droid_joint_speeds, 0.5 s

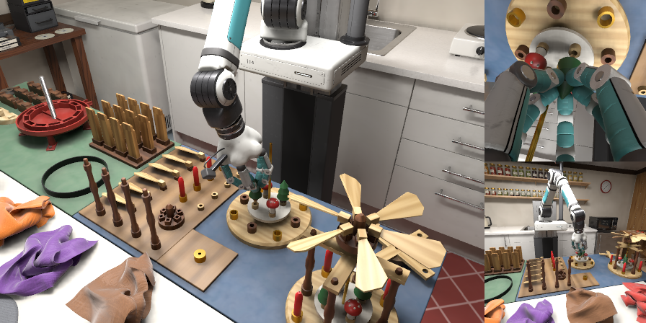R joints -17 38 97 19 55 152, 558 218 962, -24 20 -95, -83 -55 10, 14, tips 0 -16 146, 14 -5 147, 9 12 146, -8 12 146, -14 -5 147. Torso joints 753. Base. Camera 1142 616 1509, -66 -49 -57, -58 81 -2

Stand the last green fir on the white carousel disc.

[0.00, -0.01, 0.02, 0.00, -0.04, -0.01, 1.00, 0.000, 0.000, 0.000, 0.000, 0.000, 0.000, 0.000, 0.000, 0.000, 0.000, 0.000, 0.000, 0.000, 0.000, 0.000, 0.000, 0.000, 0.000, 0.000]
